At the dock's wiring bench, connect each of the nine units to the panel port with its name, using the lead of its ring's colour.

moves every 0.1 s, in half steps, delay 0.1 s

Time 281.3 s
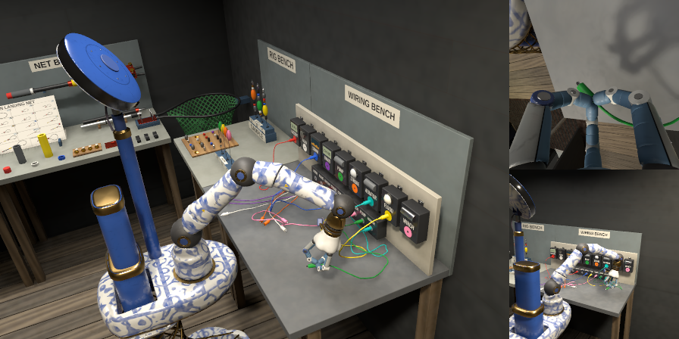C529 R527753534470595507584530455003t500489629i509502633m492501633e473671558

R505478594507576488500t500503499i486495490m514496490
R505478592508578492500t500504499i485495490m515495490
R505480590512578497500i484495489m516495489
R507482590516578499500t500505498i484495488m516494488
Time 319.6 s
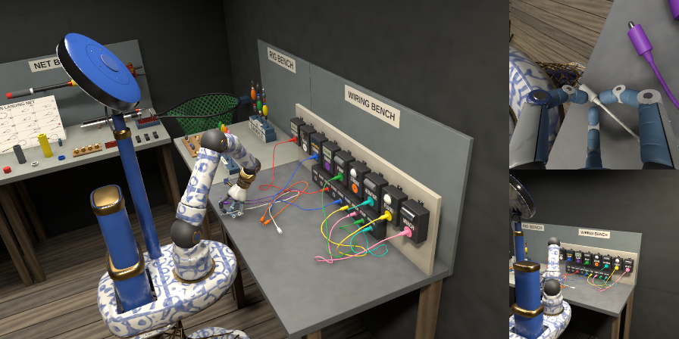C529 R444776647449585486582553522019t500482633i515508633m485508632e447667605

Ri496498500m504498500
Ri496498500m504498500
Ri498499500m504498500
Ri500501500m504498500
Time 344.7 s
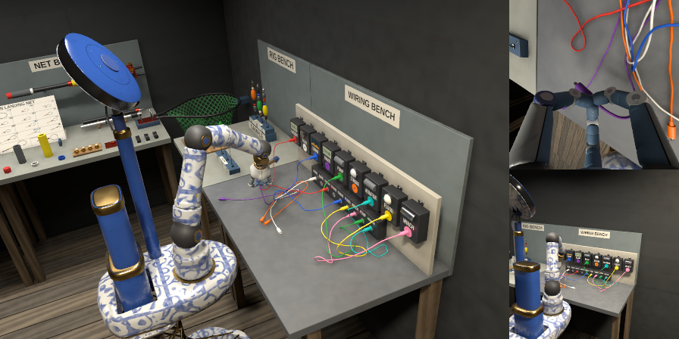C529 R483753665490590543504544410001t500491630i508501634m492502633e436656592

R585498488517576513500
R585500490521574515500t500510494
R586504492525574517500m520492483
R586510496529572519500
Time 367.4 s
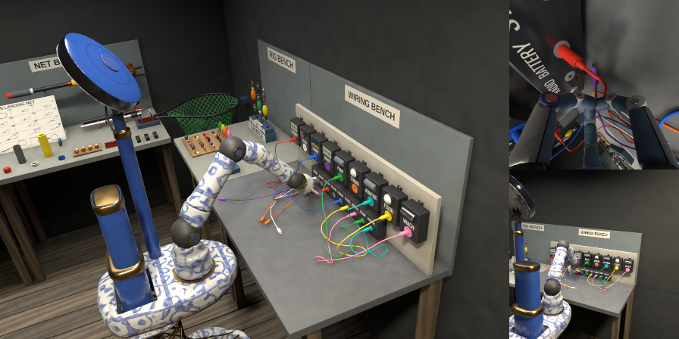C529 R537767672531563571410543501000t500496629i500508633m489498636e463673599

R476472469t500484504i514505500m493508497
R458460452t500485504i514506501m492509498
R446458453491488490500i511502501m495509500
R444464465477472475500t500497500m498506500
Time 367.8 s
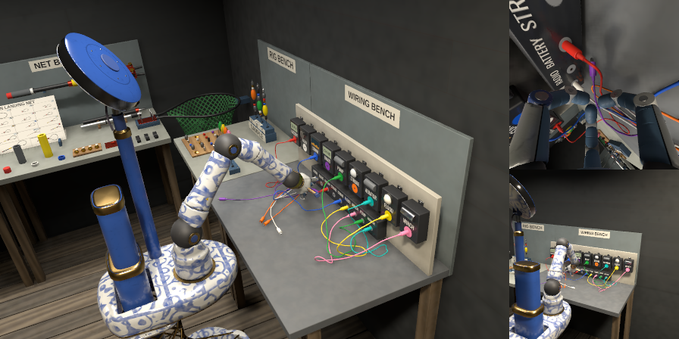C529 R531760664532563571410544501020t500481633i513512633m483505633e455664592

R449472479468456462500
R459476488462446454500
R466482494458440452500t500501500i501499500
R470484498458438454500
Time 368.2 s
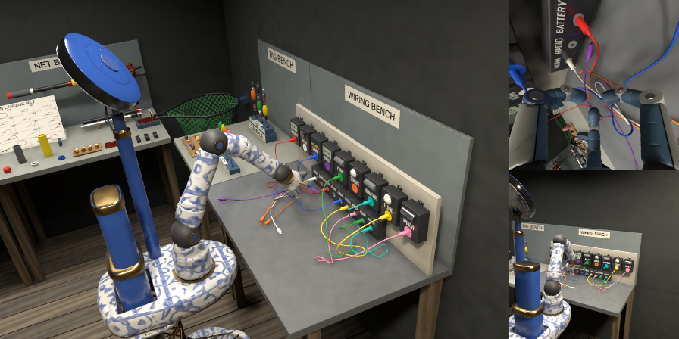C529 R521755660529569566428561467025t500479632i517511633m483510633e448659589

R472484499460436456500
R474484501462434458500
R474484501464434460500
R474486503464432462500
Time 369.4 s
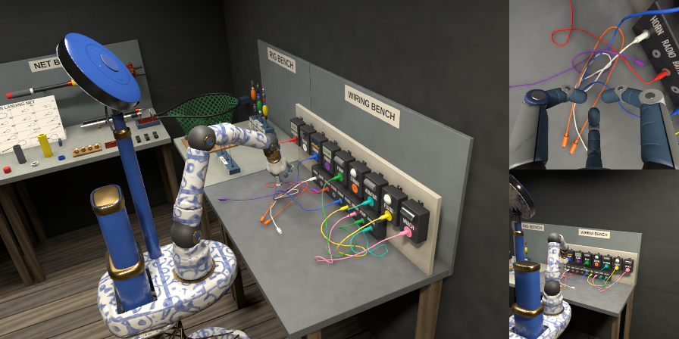C529 R505747663515592536582509444024t500480633i518510633m483510633e439657592

R489492521475420483500
R491494524475420485500
R495496526477420487500e518522533
R497496528479418489500
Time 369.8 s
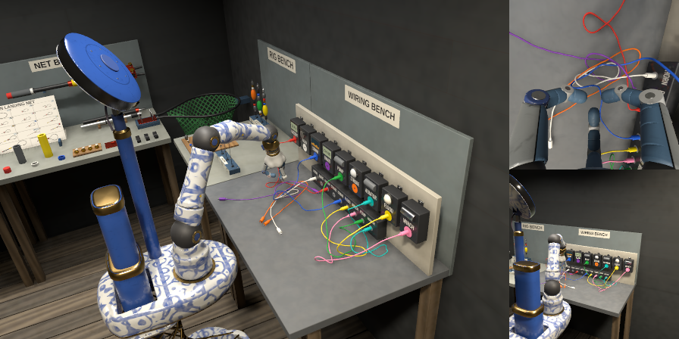C529 R503745668509597523599489508024t500480633i518510633m483510633e443661598

R498498530478416491500
R502500530480416493500
R506502530482416495500
R512504531482416499500
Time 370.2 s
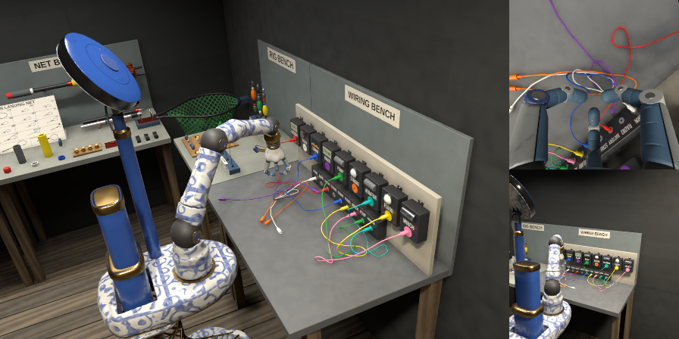C529 R503745674504599512574489566024t500480633i518510633m483510633e450669606

R518506533484414501500
R522512533486416503500
R530528534490440501500
R538548538494470502500
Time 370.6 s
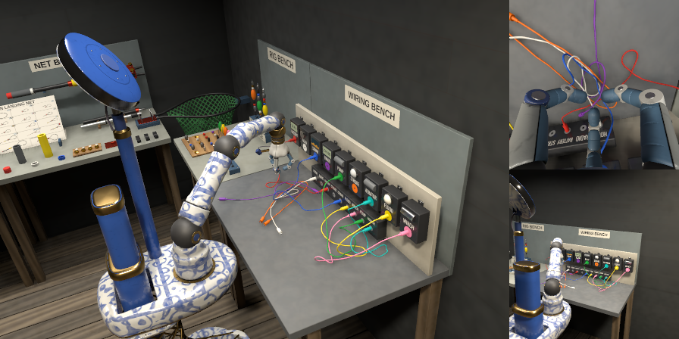C529 R507746681498600501523500597024t500480633i518510633m483510633e460685617

R533552530498490500500
R517542515
R504520504
R500508502
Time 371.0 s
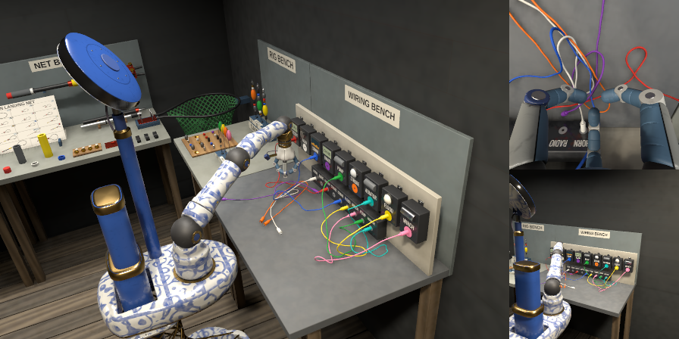C529 R512756685498600499515502599024t500480633i518510633m483510633e464697622

hold
hold
hold
R500508500
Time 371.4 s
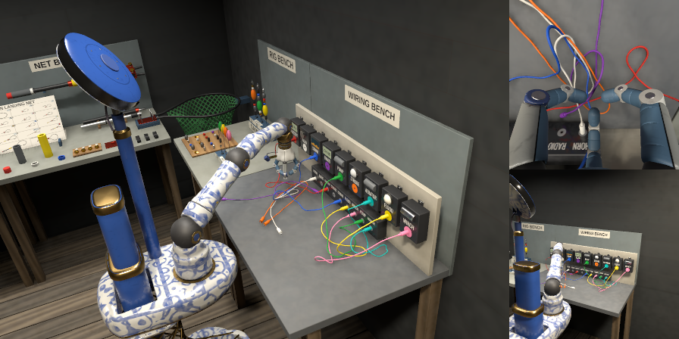C529 R512757686498600499515501599024t500480633i518510633m483510633e464697622

R502516500
R502526502
R502534502
R502532502
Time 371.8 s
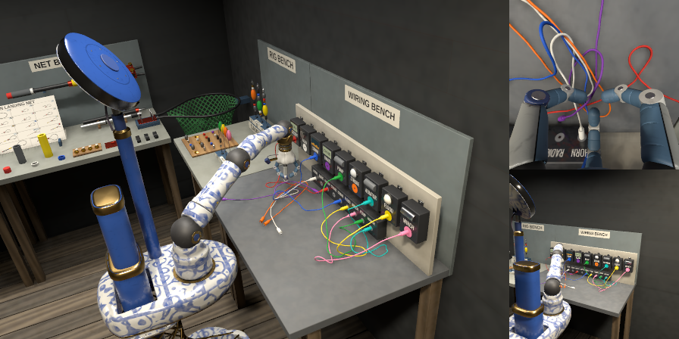C529 R513762686498600499515501599024t500480633i518510633m483510633e464698622

R500528500
R500520500
R500512500
hold
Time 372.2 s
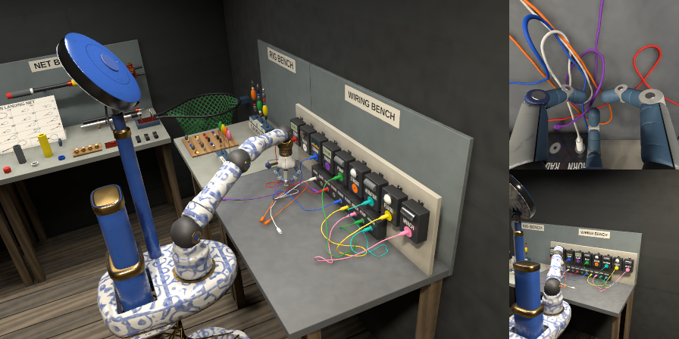C529 R513767686498600499515501599024t500480633i518510633m483510633e464698622

hold
hold
Rt500505500i495498500m504498500
hold
Ri495497500m504498500
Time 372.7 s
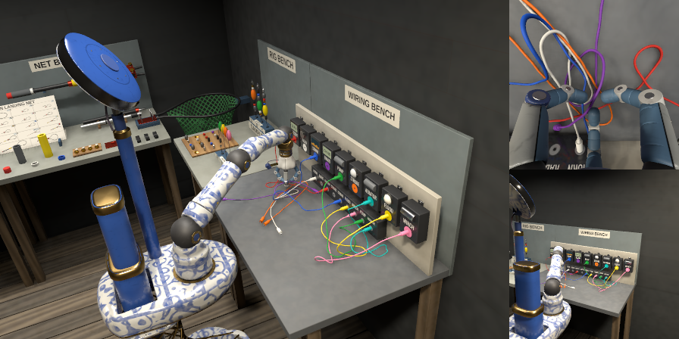C529 R513767686498600499515501599018t500483633i515509633m485509633e464698622

Rt500504500i495497500m504497500
Rt500504500i495497500m504497500
Rt500504500i495497500m504497500
Rt500504500i495497499m505498500
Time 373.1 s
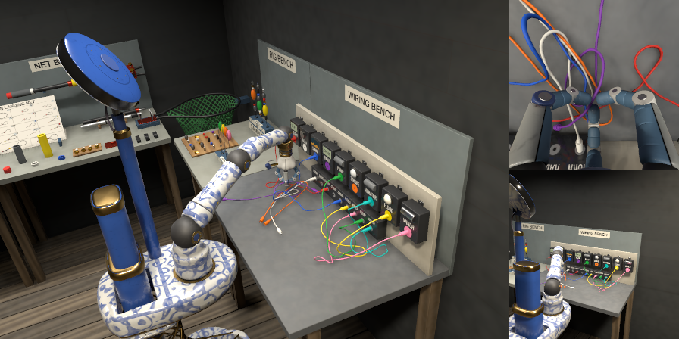C529 R513767686498600499515501599009t500487633i510506633m489506633e464698622

Rt500505500i495497499m505498500
Ri495497499m505497499
Rt500506499i494497499m506497499
Rt500502499i497498498m503498498
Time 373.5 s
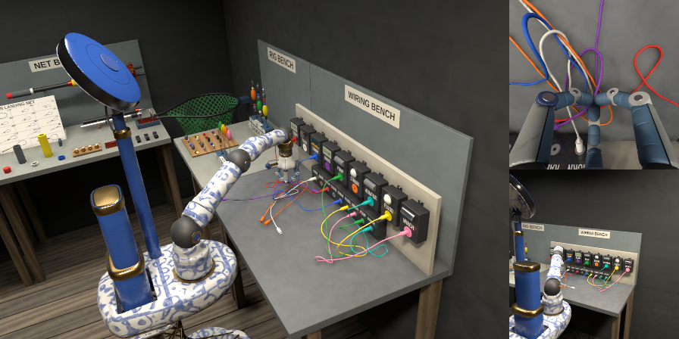C529 R513767686498600499515501599003t500490634i508505635m491505634e464698622

Rt500506496i492495493m508496494
Rt500510492i487492488m513493489
Rt500512491i484490486m515491487
hold
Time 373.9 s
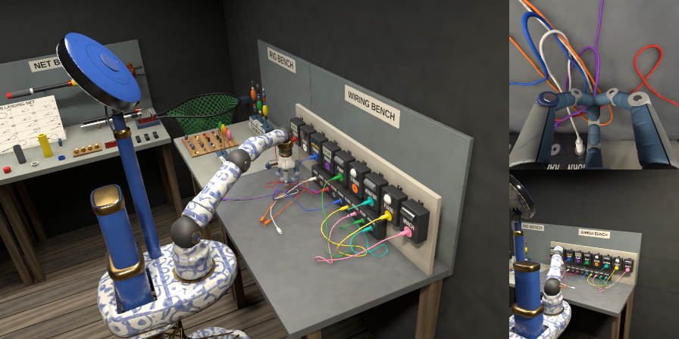C529 R513767686498600499515501599000t500492633i507505634m493504633e464698622

Rm513492490
Rt500510493
hold
hold
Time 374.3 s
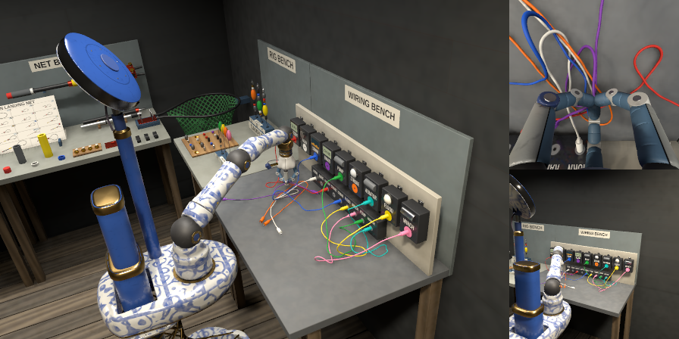C529 R513767686498600499515501599000t500492632i506504634m495503632e464698622

R502494498502502500500
R504488496502504498500
R506476492506510496500
R509464488510518495500
R511452481514526491500
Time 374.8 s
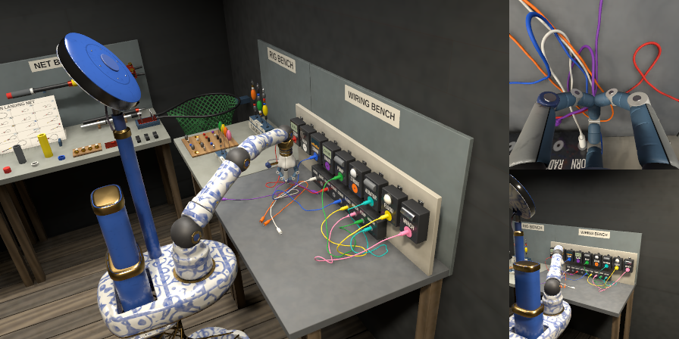C529 R514763685500600503520498598000t500492632i506504634m495503632e463692619

R515442477521534489500
R515434473527542487500
R516430469533546488500
R516426465535546490500
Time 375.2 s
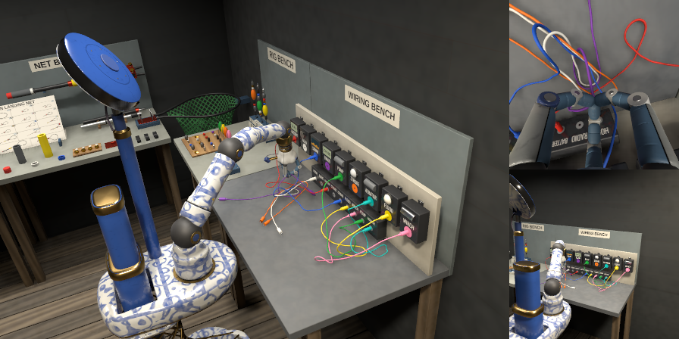C529 R517753681510598515541482589000t500492632i506504634m495503632e459678610

R514426461532540494500
R510426456522528497500
R508428452512516499500
R505432450
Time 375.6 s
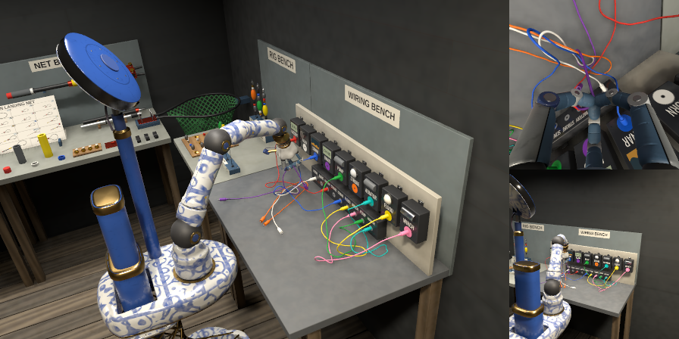C529 R520737674522592532562461568000t500492632i506504634m495503632e450663596

R499438448
R492450454
R492464460
R491478472
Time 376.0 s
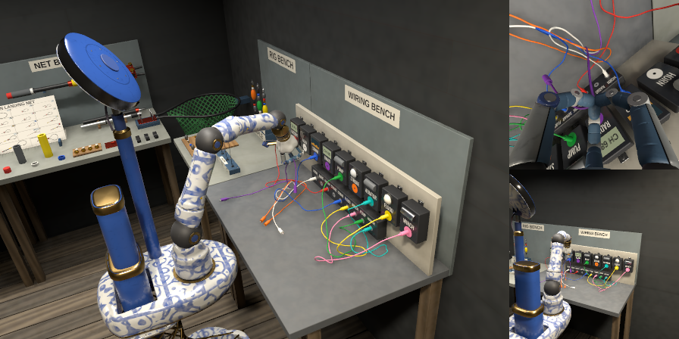C529 R519723662523591534564459565000t500492632i506504634m495503632e444657586

R495486482
hold
R500498498
hold
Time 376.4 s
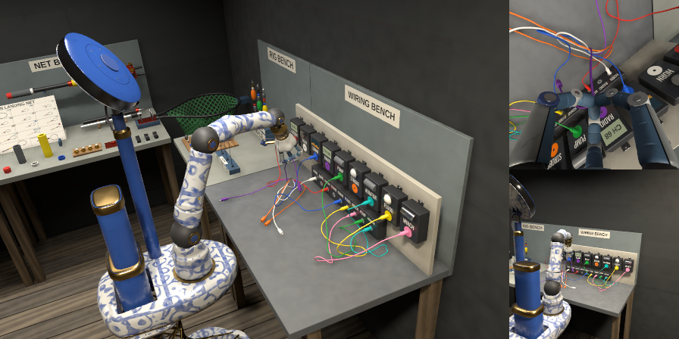C529 R519720659523591533564460565000t500492632i506504634m495503632e442656585

hold
hold
hold
hold
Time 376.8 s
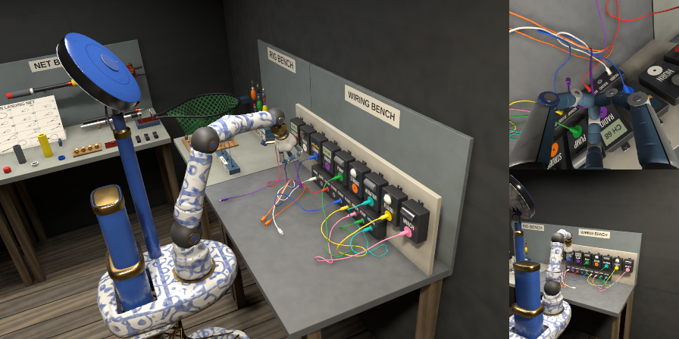C529 R519720659523591533564460565000t500492632i506504634m495503632e442656585

hold
hold
hold
hold
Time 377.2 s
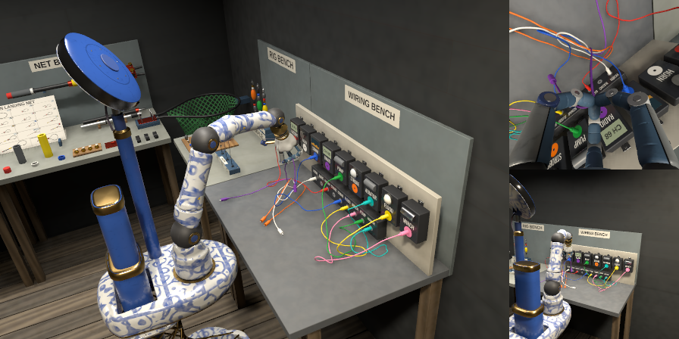C529 R519720659523591533564460565000t500492632i506504634m495503632e442656585

hold
hold
hold
hold
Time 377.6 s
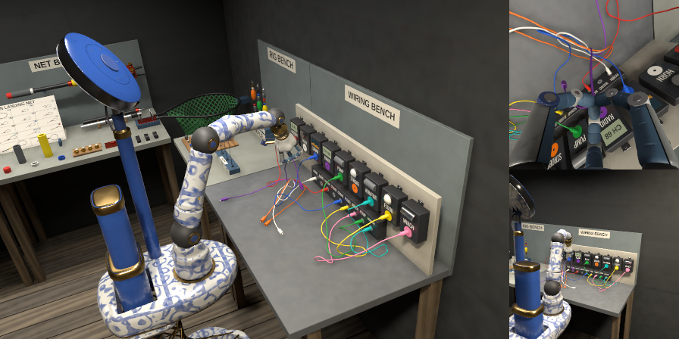C529 R519720659523591533564460565000t500492632i506504634m495503632e442656585

hold
hold
hold
hold
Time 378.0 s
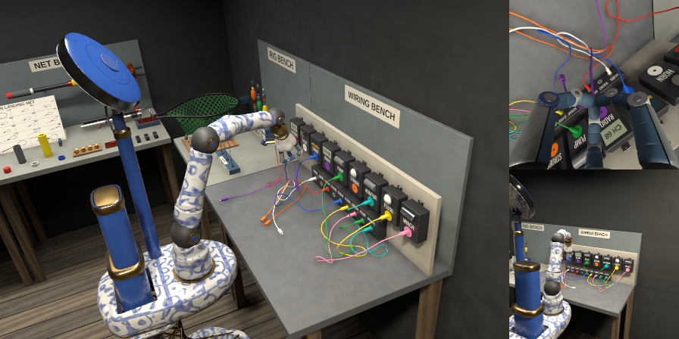C529 R519720659523591533564460565000t500492632i506504634m495503632e442656585

hold
hold
hold
hold
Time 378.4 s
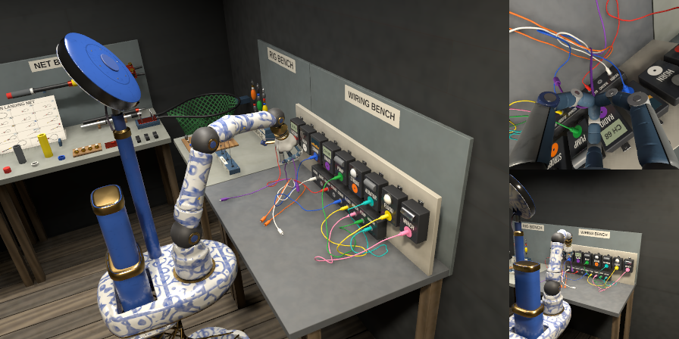C529 R519720659523591533564460565000t500492632i506504634m495503632e442656585

hold
hold
hold
hold
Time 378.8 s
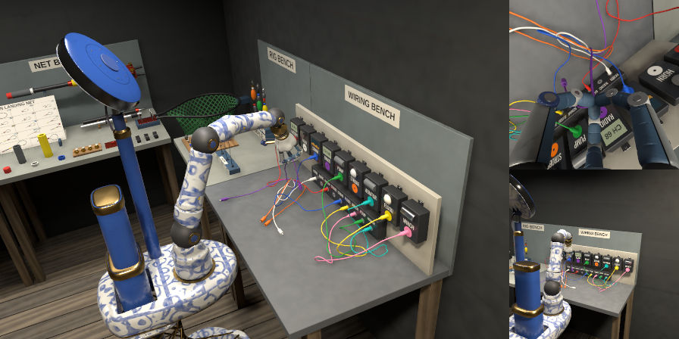C529 R519720659523591533564460565000t500492632i506504634m495503632e442656585

hold
hold
hold
hold
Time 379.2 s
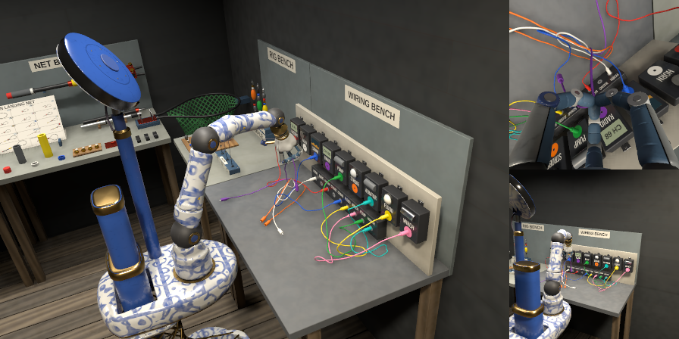C529 R519720659523591533564460565000t500492632i506504634m495503632e442656585

hold
hold
hold
hold
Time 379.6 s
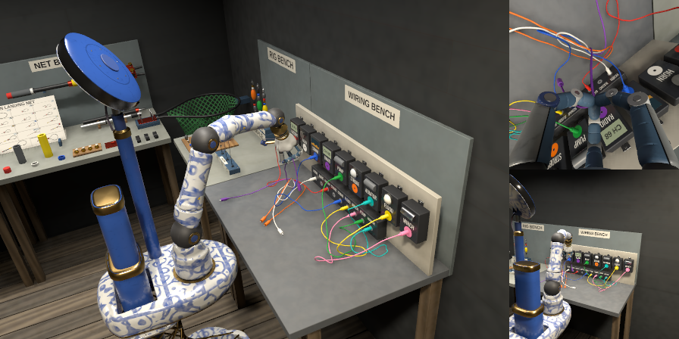C529 R519720659523591533564460565000t500492632i506504634m495503632e442656585

hold
hold
hold
hold
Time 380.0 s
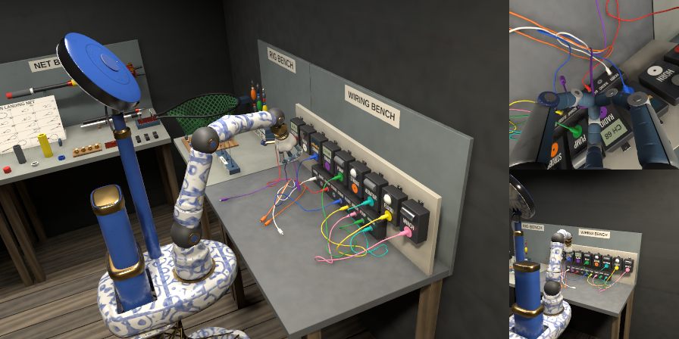C529 R519720659523591533564460565000t500492632i506504634m495503632e442656585

hold
hold
hold
hold
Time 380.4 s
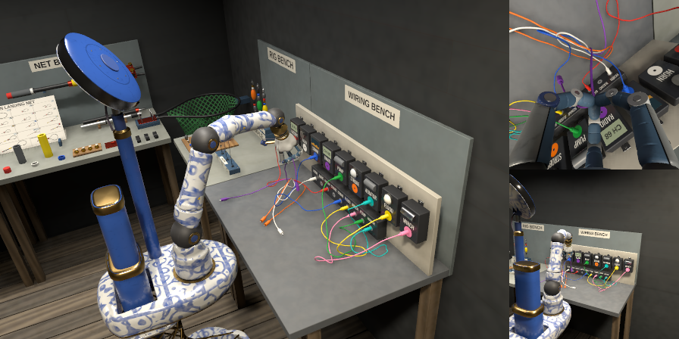C529 R519720659523591533564460565000t500492632i506504634m495503632e442656585

hold
hold
hold
hold
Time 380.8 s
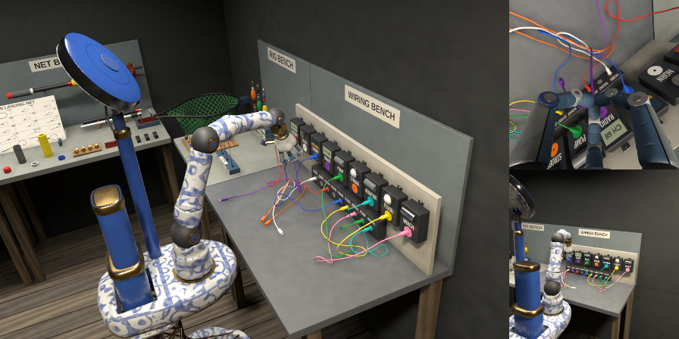C529 R519720659523591533564460565000t500492632i506504634m495503632e442656585

hold
hold
hold
hold
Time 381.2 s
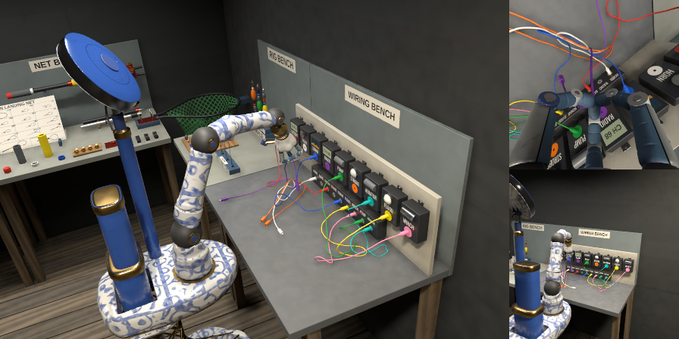C529 R519720659523591533564460565000t500492632i506504634m495503632e442656585

hold
hold
hold
hold
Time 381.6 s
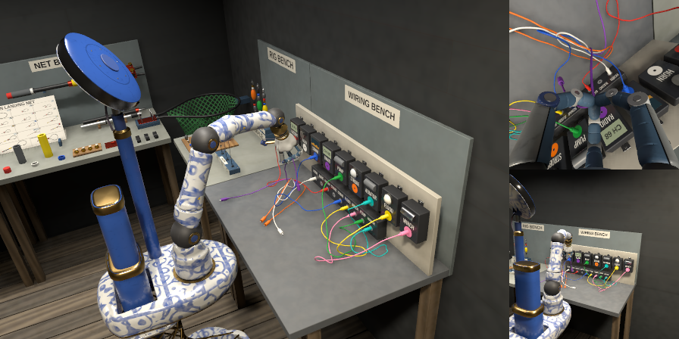C529 R519720659523591533564460565000t500492632i506504634m495503632e442656585

hold
hold
hold
R500502494
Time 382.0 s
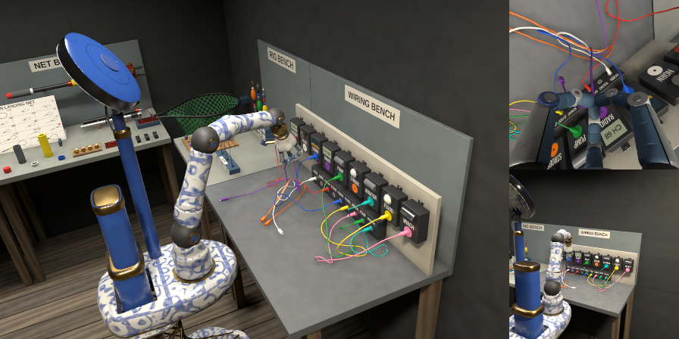C529 R519720659523591533564460565000t500492632i506504634m495503632e442656585

R499506488500502502500
R499512480498504502500
R499516472498504504500
R500524460496506506500
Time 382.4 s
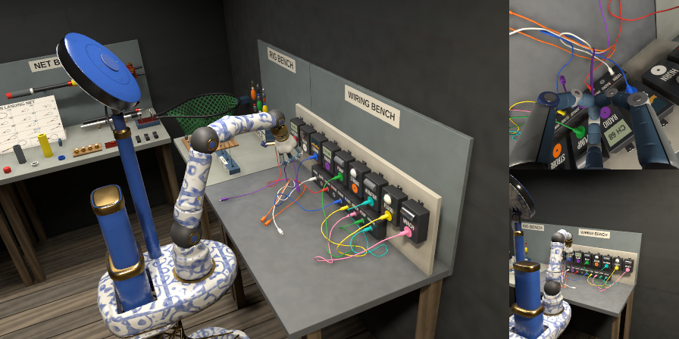C529 R518723656523592532566461565000t500492632i506504634m495503632e442655583

R503532450496508508500
R501540442494510510500
R499542438491512512500
R499544438491514512500
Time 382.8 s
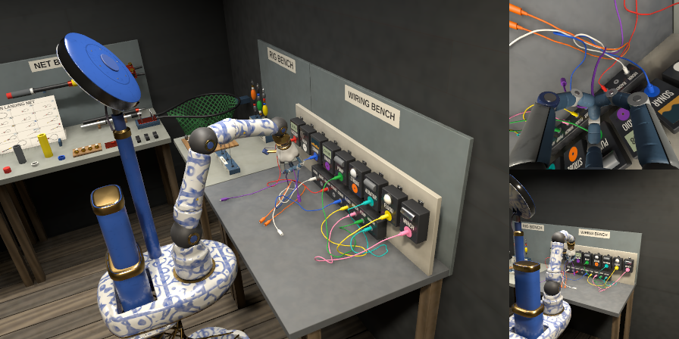C529 R518730644519594528572468562000t500492632i506504634m495503632e441654581

R501548442491516512500
R501554446489516511500
R500560454487516511500
R498566466489516511500
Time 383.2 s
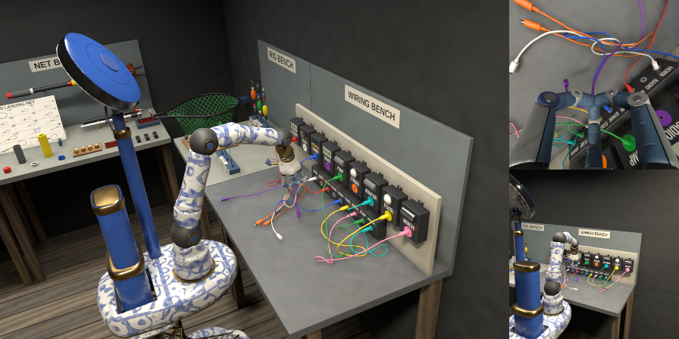C529 R518740633514597521580477555000t500492632i506504634m495503632e443655580

R497570480489516511500
R488566503489516511500
R477558527490516509500
R468544544490514509500
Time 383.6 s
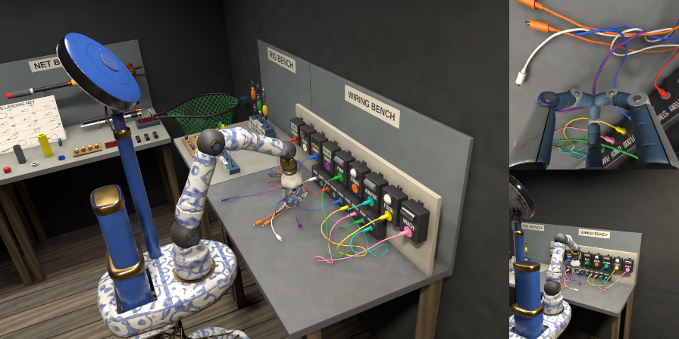C529 R516756630507599511588489545000t500492632i506504634m495503632e449659586

R463530556490514507500
R465528564490512507500e501524554
R469530567492510506500
R477534561494508506500
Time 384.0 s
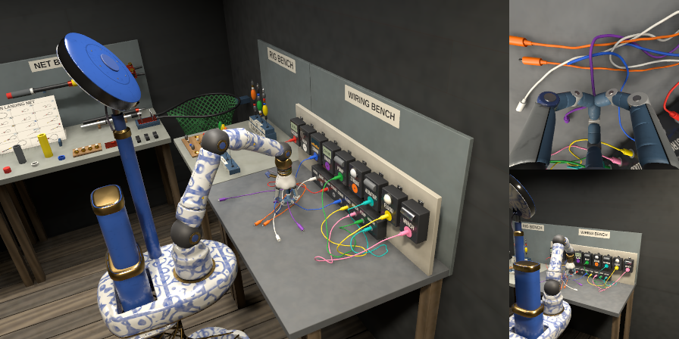C529 R508763642502600502593498537000t500492632i506504634m495503632e450664597

R483536551496506504500
R490532540
R492526530
R495518520
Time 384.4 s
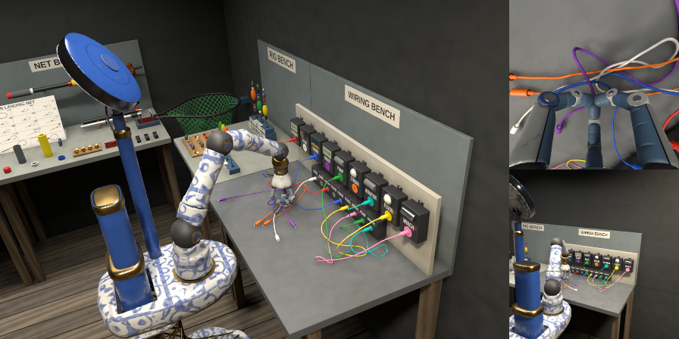C529 R505770651500600499594501534000t500492632i506504634m495503632e452669604

R497512512
R500506504
R500502500
hold
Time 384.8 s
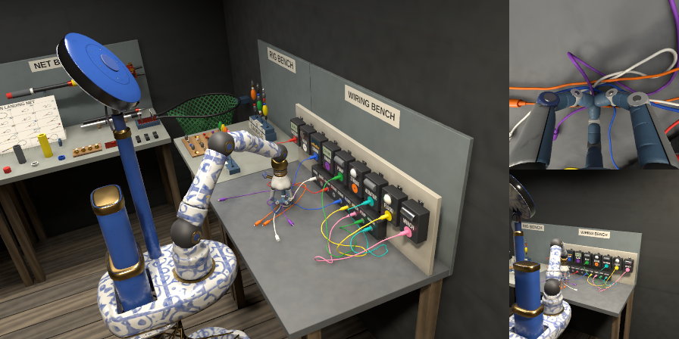C529 R505773654500600500594500534000t500492632i506504634m495503632e453670606

hold
Rt500507495i489493490m508495492
Rt500494501i502501498m495502500
Rt500480504i518510503m480511504
